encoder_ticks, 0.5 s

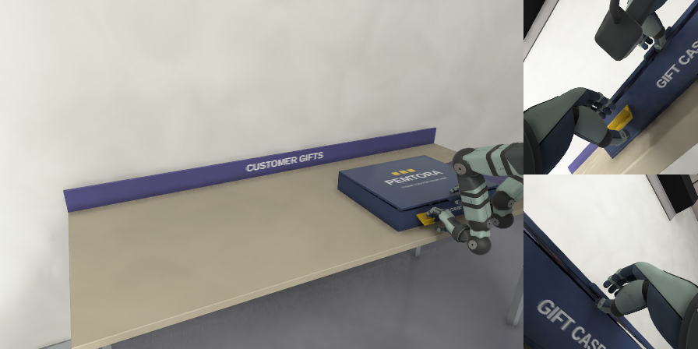R joints 70 -11 42 70 52 104 10, 548 13 107, 88 0 -48, 48 -1 88, 20, tips 13 23 105, 18 56 105, 3 56 105, -11 57 102. L joints 75 5 18 94 30 111 12, 489 162 59, 82 -1 -58, -58 0 -82, 40, tips 13 -13 104, 17 -65 105, 3 -65 105, -10 -66 102. Torso joints 831. Base. Camera -443 1266 813, 84 -36 -40, -40 -92 -1
2840,1921,2525,2839,2642,3229,2164,20,13,23,105,18,56,105,3,56,105,-11,57,102,2897,2106,2257,3114,2388,3314,2186,40,13,-13,104,17,-65,105,3,-65,105,-10,-66,102,831,0,0,2048

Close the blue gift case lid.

2826,1908,2503,2813,2630,3218,2169,17,13,27,104,18,56,105,3,56,105,-10,56,102,2897,2106,2257,3114,2388,3315,2186,39,13,-13,104,17,-66,105,3,-65,105,-10,-66,102,831,0,0,2048
